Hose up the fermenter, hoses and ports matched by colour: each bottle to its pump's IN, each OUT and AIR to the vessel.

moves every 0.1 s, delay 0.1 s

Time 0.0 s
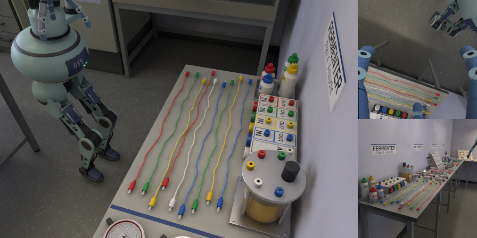C544 R407603464501600500538500592142t500418647i571541647m429541647e372513538

hold
B503499501
B511496502
B522491504
B534486506
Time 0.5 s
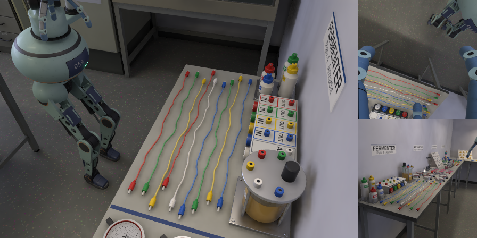C544 R409603463501600500538500593142t500418647i571541647m429541647e374513537

B543483508
B551480510
B556478511
B559476511
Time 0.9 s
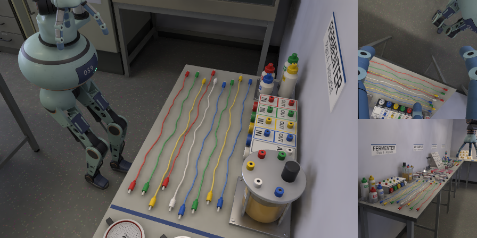C544 R426603449501600500536500593142t500418647i571541647m429541647e387513524

B561476511
B560477512
B558478511
B551480510
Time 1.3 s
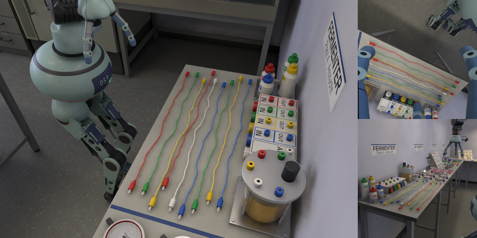C544 R450603431501600500532500595142t500418647i571541647m429541647e408513505

B545482509
B535485507
B526489505
B514494503
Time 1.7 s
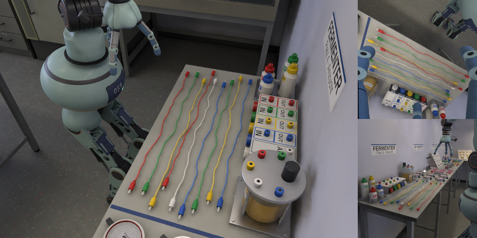C544 R467604419500600500530499595142t500418647i571541647m429541647e424513491

hold
hold
hold
hold
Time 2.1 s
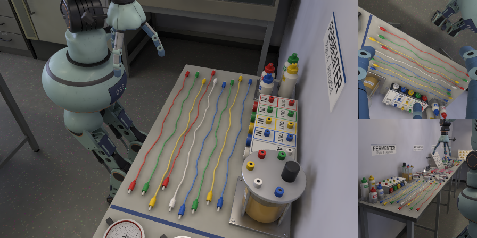C544 R468603418501600500530500596142t500418647i571541647m429541647e427513489

hold
hold
hold
R500496500499501500500t500503500i497498500m503498500
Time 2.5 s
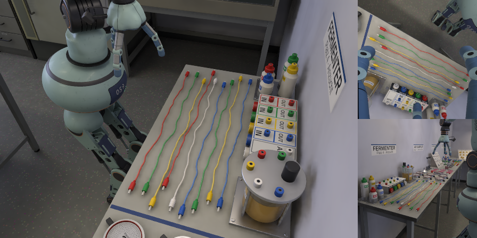C544 R468603418501600500530500596142t500418647i571541647m429541647e427513489

R500492500498502499500t500512500i490494500m510494500
R501490499497502498500i490494500m510494500
R501490499496504498500t500510499i491495499m509495499
R503490497496506498500t500507499i491495499m509495499
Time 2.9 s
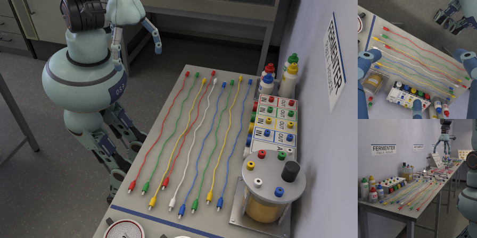C544 R469600418502600497532502595125t500429647i561535647m439535647e426513491

R505492494496507498500t500506500i490495500m510495500
R508495491496509499500t500505500i489494500m511494500
R511499489497511499500t500506500i489494500m511494500
R513505486498512499500t500507500i490494500m510494500
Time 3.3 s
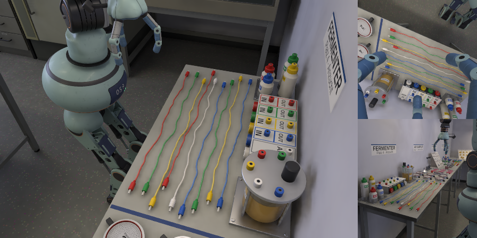C544 R471597415504599491544507590103t500437646i550529647m450529647e425513492

R513509484498512499500t500508500i490494500m510494500
R514512483498512499500t500509500i490494500m510494500
R514514483499512500500t500509500i490494500m510494500
R515517483500512500500t500509500i490494500m510494500
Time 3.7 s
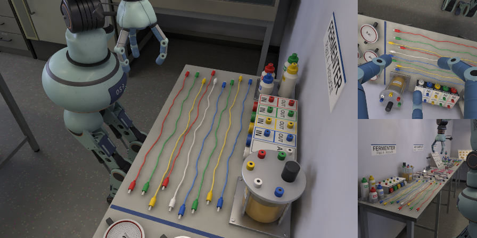C544 R477601408503599488559508580078t500447646i538522647m462522647e429514486

R515518482499512500500t500511500i490494500m510494500
R514520482499513500500t500512500i490494500m510494500
R514520483499512500500t500512500i490494500m510494500
R515521482499512499500t500512500i496497500m504497500
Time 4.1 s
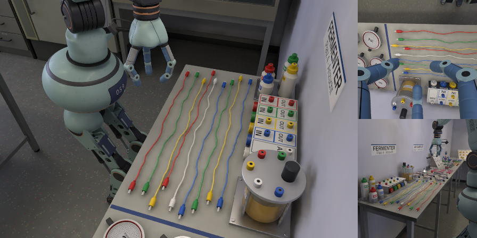C544 R483609400500599487573509567051t500460647i526515647m474515647e436516476

R515522482499512499500t500512500i495497500m505497500
R515523481499512499500i499500500m501500500
R515523481499512499500t500507498i486492495m514492495
R515523482498512499500t500504500i499499500m501499500
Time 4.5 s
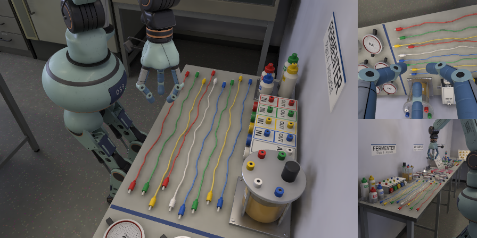C544 R490619392498599487584509553035t500473646i521512647m479512647e444521465

R515524482498512499500t500510497i488493495m512493495
R516525481498512499500t500520491i480488487m520488487
R516525482498512499500t500499501i504503502m496503502
R516525482497512498500
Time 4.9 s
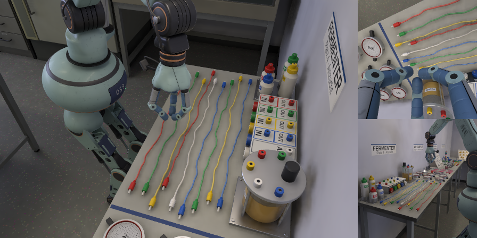C544 R497629384496599485593509536001t500488641i506503639m494503639e452527456

R515525482497512498500i514509507
R515525482497512498500
R516525482497511497500
R516526482497511497500
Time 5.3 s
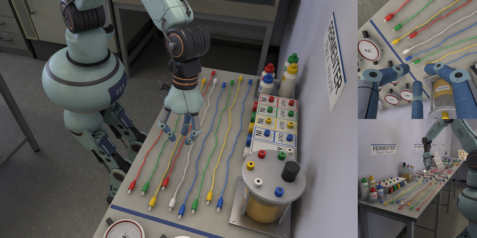C544 R503640376496598482598508519030t500477647i520511647m481511647e459536448

R516527483497511497500m499500500
R517527483497512496500
R517526484497511496500
R517526484496510496500
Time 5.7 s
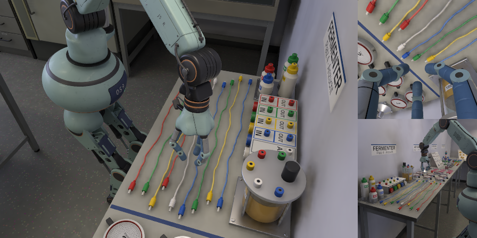C544 R511652368497598479600504501031t500476647i520511647m480512647e465545440

R517527485496510496500
R517527487497510496500
R516526488498509496500
R514523490498508496500
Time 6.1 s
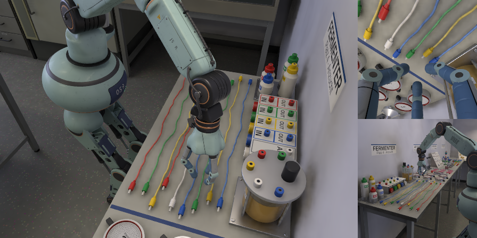C544 R518663362498597475599498486031t500476647i520511647m480512647e471556435

R513521493498506497500
R511518496498504498500
R508515497
R506511497499501499500
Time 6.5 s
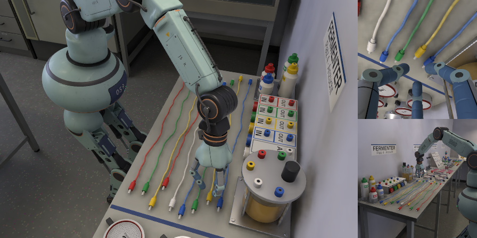C544 R524672359499596473597494478031t500476647i520511647m480512647e475565431

R505508498
hold
R501501500
hold
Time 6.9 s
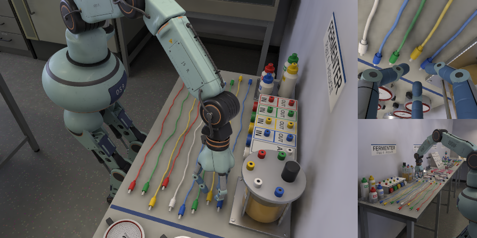C544 R525675358500596473597494477031t500476647i520511647m480512647e477569430

hold
R504506499
R510513497500501500500
R515520495
R517522494500502500500
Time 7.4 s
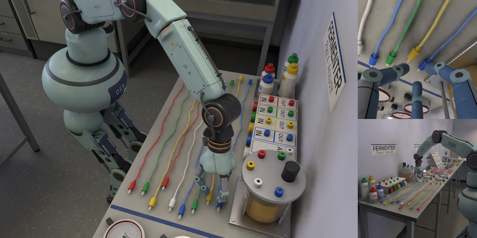C544 R527677358500596473597494477031t500476647i520511647m480511647e478572430

R512521496
R506516498
R502509499
hold
